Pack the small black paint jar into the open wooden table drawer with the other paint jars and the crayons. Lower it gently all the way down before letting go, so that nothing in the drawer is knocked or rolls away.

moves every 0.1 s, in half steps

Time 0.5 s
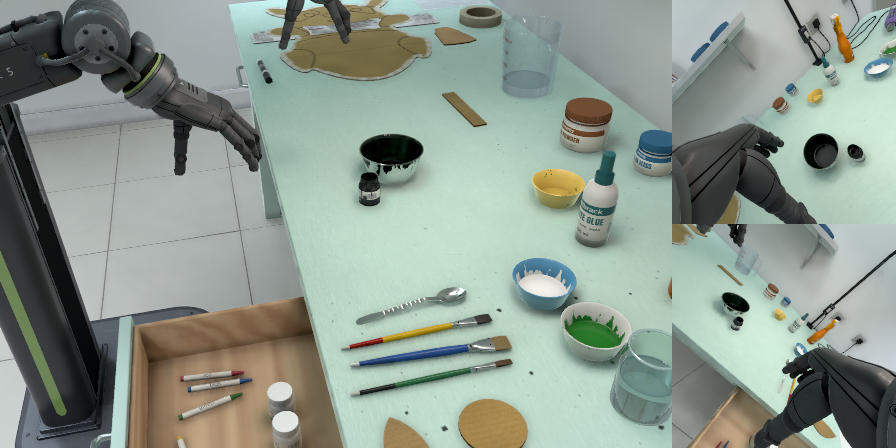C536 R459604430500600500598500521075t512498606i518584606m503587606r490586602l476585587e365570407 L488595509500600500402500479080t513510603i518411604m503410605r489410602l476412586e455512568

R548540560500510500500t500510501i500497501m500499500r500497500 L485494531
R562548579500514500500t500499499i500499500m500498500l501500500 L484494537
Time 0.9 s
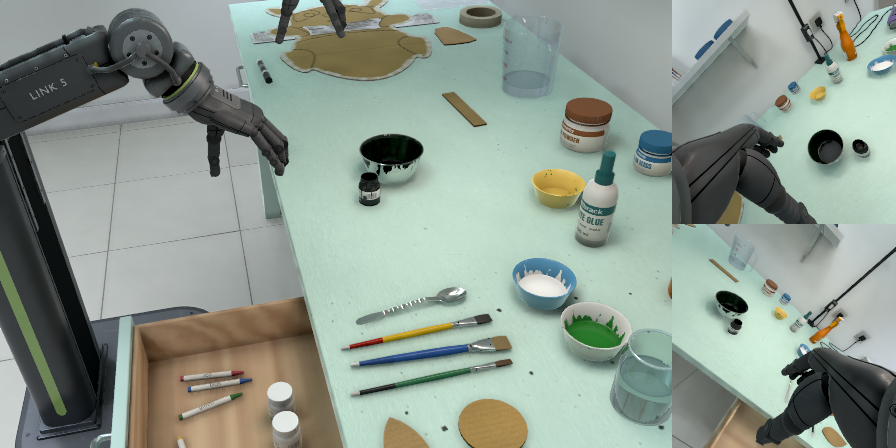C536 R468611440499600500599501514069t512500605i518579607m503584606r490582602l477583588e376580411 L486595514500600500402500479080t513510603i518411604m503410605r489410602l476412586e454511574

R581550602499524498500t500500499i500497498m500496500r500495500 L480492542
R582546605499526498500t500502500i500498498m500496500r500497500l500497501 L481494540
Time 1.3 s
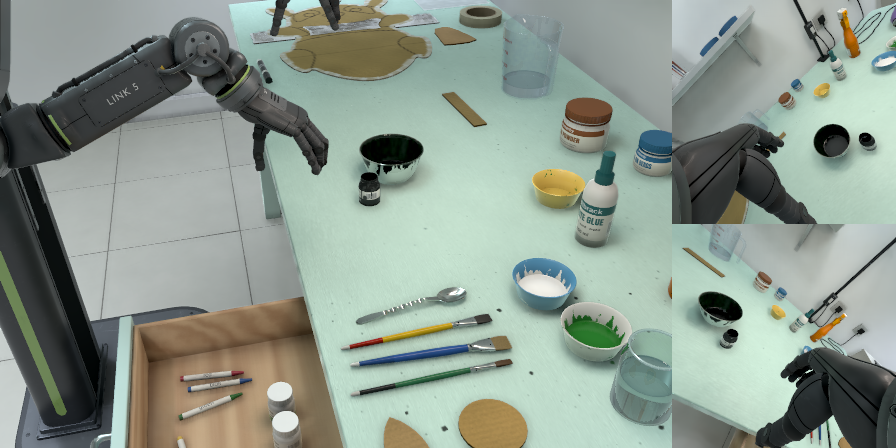C536 R479619454500600500600500502065t512500605i518575606m503579606r490577602l477578591e391593425 L484594519500600500402500479080t513510603i518411604m503410605r489410602l476412586e452510579

R582542605501526498500t500507500i500499500m500498500 L492496516
R582544605500526500500t501519499i500490500m500495499
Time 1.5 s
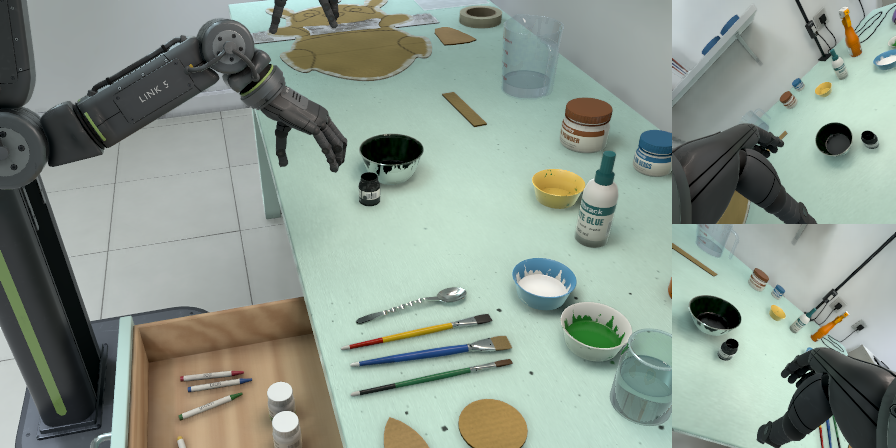C536 R488623463500600500600500494060t513504605i518576605m503577606r490577602l476578590e398597434 L483594522500600500402500479080t513510603i518411604m503410605r489410602l476412586e452509580

R582546605500522500500t500503500i500497500m500498500e591520593
R582548603501520498500t500495500i500502500m500499500l501498501e591508584 L497498503
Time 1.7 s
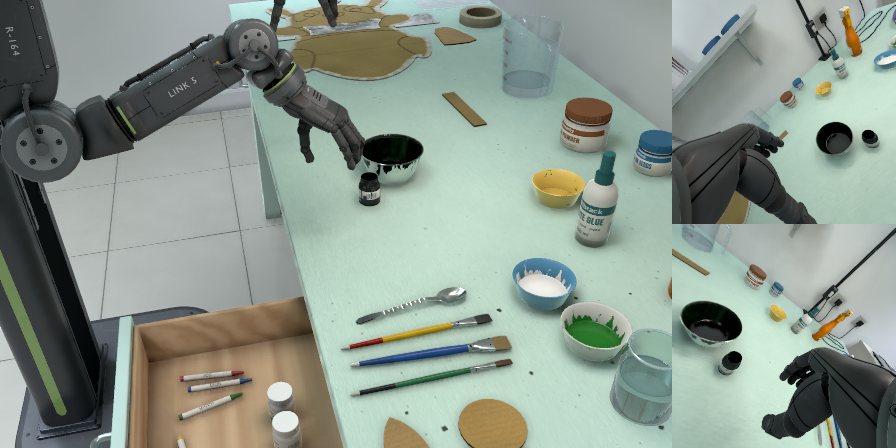C536 R494627471499600500599501487046t513514605i518570606m503574605r490577602l476578590e405600442 L483593522500600500402500479080t513510603i518411604m503410605r489410602l476412586e452508581

R574550594501514498500m500501500e582502573
R565550581501510498500m500501500l500499500e568498570
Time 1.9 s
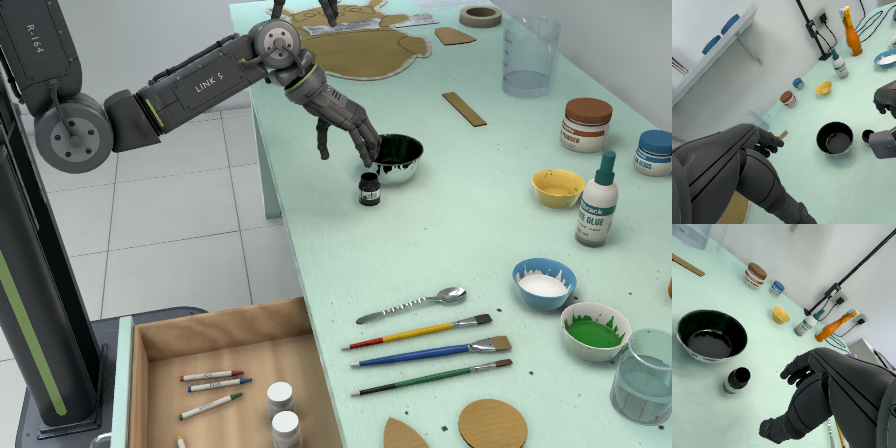C536 R501631479500600500598500482056t513506605i518574606m503575605r490577602l477577591e412600448 L483593522500600500402500479080t513510603i518411604m503410605r489410602l476412586e452508581

R550544563501506498500l500501500
R534534544501504498500
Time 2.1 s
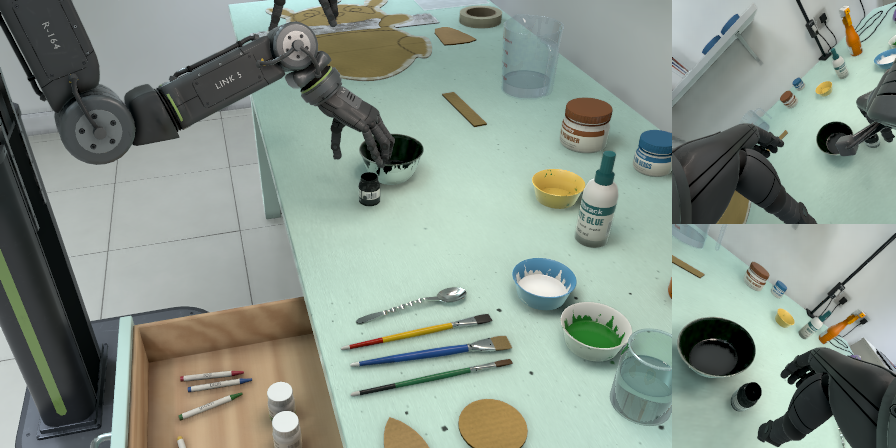C536 R506634485500600500598500480059t513504605i518575606m503575605r490577602l477575592e416600453 L483593522500600500402500479080t513510603i518411604m503410605r489410602l476412586e452508581

R518524525
hold
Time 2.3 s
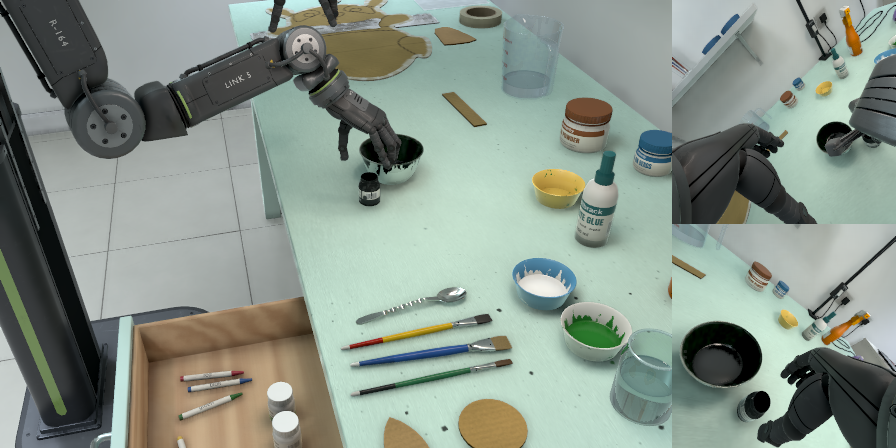C536 R508637487500600500598500479059t513504605i518575606m503575605r490577602l477577591e418600455 L483593522500600500402500479080t513510603i518411604m503410605r489410602l476412586e452508581

R501506504
hold
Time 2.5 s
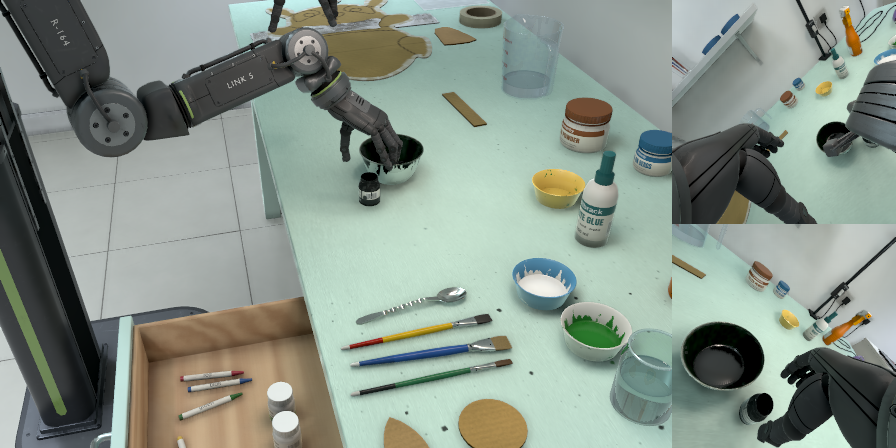C536 R508637488500600500598500479059t513504605i518575606m503575605r490577602l477577591e419599456 L483593522500600500402500479080t513510603i518411604m503410605r489410602l476412586e452508581

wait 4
R496498499 L496498501
hold
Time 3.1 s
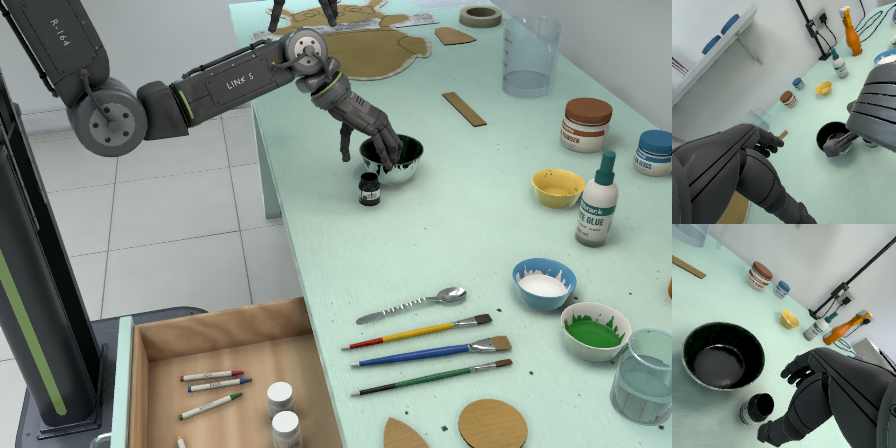C536 R508637488500600500598500479059t513504605i518575606m503575605r490577602l477577591e419600456 L483593522500600500402500479080t513510603i518411604m503410605r489410602l476412586e452508581

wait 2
R498500499
R498508499
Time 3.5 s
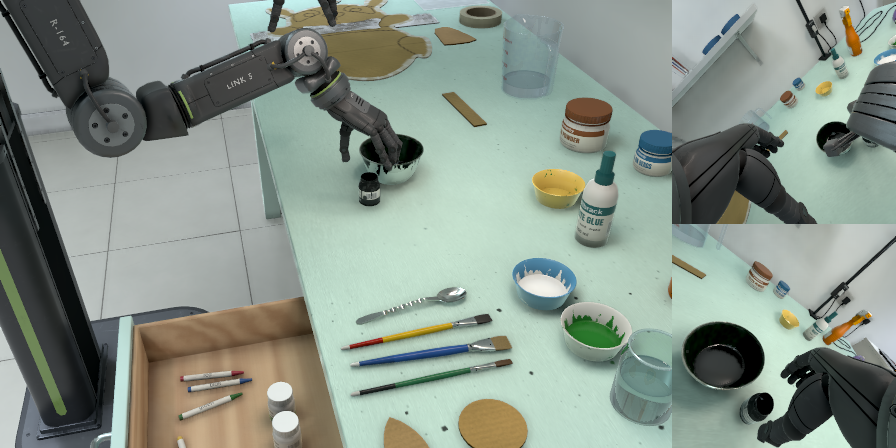C536 R508637488500600500598500479059t513504605i518575606m503575605r490577602l477577591e418600456 L483593522500600500402500479080t513510603i518411604m503410605r489410602l476412586e452508581

R498520499t500501500i500498500m500497500r500497500l500498501
R500540500i500499500m500499500r500496500e509498490
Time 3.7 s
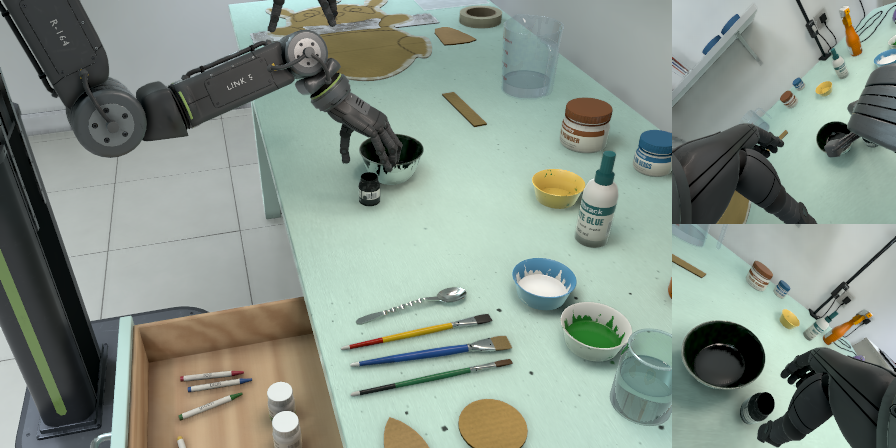C536 R508638488500600500598500479059t513504605i518575606m503575605r490576602l477577591e418600456 L483593522500600500402500479080t513510603i518411604m503410605r489410602l476412586e452508581

R500558500t500506500i500497500m500498500r500494500l500496501e516494479
R501562498t500503500i500497500m500496500r500496500e522492473
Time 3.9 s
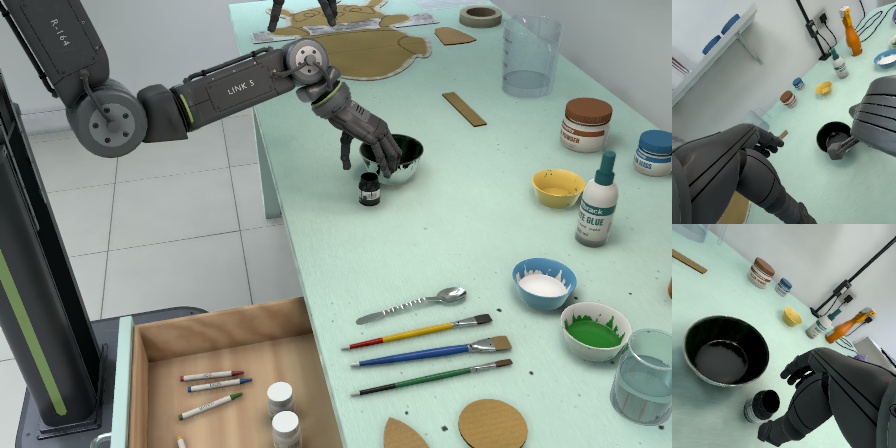C536 R508642488500600500598500479056t513505605i518574606m503574605r490573602l477574592e419599455 L483593522500600500402500479080t513510603i518411604m503410605r489410602l476412586e452508581

R499560498i500496500m500495500r500496500l500496500e524492471
R499548498t500502500i500496500m500495500e523492477
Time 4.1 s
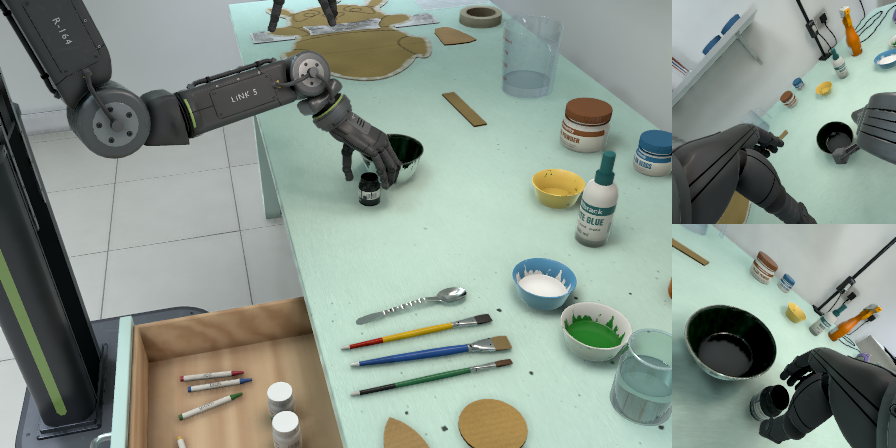C536 R508648488500600500598500479051t513507605i517571606m503571605r490570602l477572592e421599452 L483593522500600500402500479080t513510603i518411604m503410605r489410602l476412586e452508581

R498536499e519494482
Rt500503500m500499500
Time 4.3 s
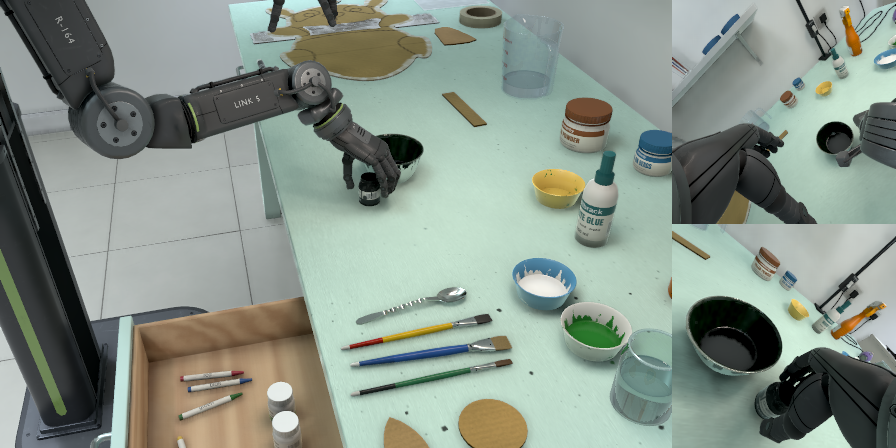C536 R508651488500600500598500479048t513508605i517569606m504568605r490569602l477570592e422598451 L483593522500600500402500479080t513510603i518411604m503410605r489410602l476412586e452508581

R498510499t500503500i500498500m500498500
Rt500500499i500499500m499500500
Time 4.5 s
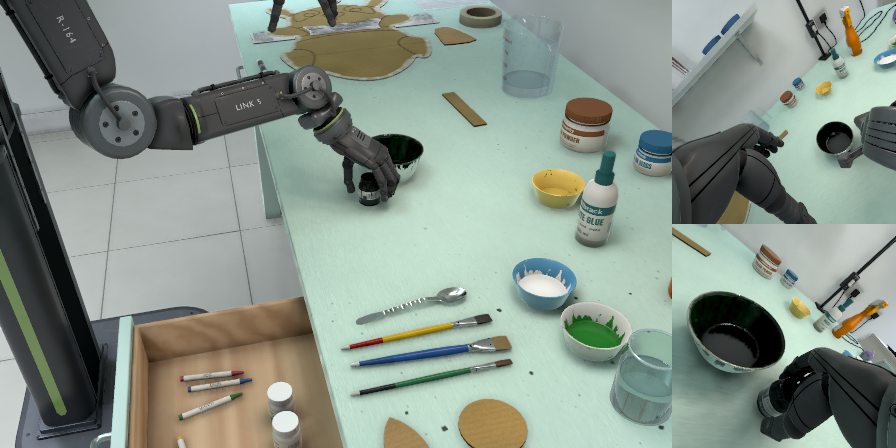C536 R508652488500600500598500479046t513510605i517568606m504568605r490569602l477570592e423598450 L483593522500600500402500479080t513510603i518411604m503410605r489410602l476412586e452508581

Rt500501500i500498500m500499500r500496500l500497500
Rt500507499i500495499m500497499r500493500l500493500
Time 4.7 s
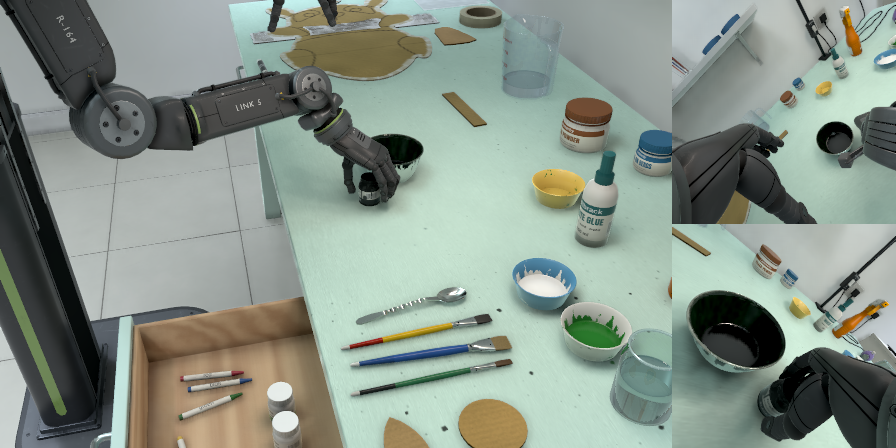C536 R508652488500600500598500479045t513510605i517568606m503568605r490569602l477570592e423598450 L483593522500600500402500479080t513510603i518411604m503410605r489410602l476412586e452508581

Rt500505500i500495500m500495500r500496500l500497500
Rt500505500i500495500m500495500r500495500l500496500
